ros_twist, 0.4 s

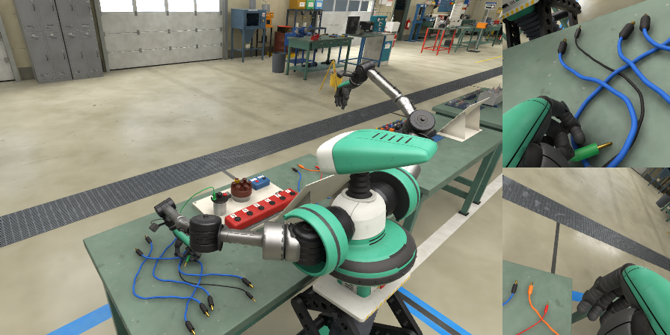R 519 -496 461, 1 0 -100, 92 -39 1, 27, tips 15 26 124, 21 68 126, 4 68 125, -12 69 122, -28 71 109. L 485 378 6, -8 13 -99, 85 53 0, 15, tips 18 -26 106, 17 -68 108, 6 -43 74, -10 -40 66, -22 -39 59. Base. Camera -349 776 917, 67 -56 -48, -63 -78 4

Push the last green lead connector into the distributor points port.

right_twist: {linear: {x: 0.000, y: 0.000, z: 0.000}, angular: {x: 0.00, y: 0.00, z: 0.00}}
right_gripper: {position: 0.028}
right_thumb: {thumb_x: 0.000, thumb_y: 0.000, thumb_z: 0.000}
right_index: {index_x: 0.000, index_y: 0.000, index_z: 0.000}
right_middle: {middle_x: 0.000, middle_y: 0.000, middle_z: 0.000}
right_ring: {ring_x: 0.000, ring_y: 0.000, ring_z: 0.000}
right_little: {little_x: 0.000, little_y: 0.000, little_z: 0.000}
left_twist: {linear: {x: 0.000, y: -0.001, z: -0.001}, angular: {x: 0.00, y: 0.00, z: 0.00}}
left_gripper: {position: 0.008}
left_thumb: {thumb_x: 0.000, thumb_y: -0.012, thumb_z: 0.002}
left_index: {index_x: 0.000, index_y: 0.016, index_z: 0.000}
left_middle: {middle_x: 0.000, middle_y: 0.000, middle_z: 0.000}
left_ring: {ring_x: 0.000, ring_y: 0.000, ring_z: 0.000}
left_little: {little_x: 0.000, little_y: 0.000, little_z: 0.000}
cmd_vel: {linear: {x: 0.000, y: 0.000}, angular: {z: 0.000}}
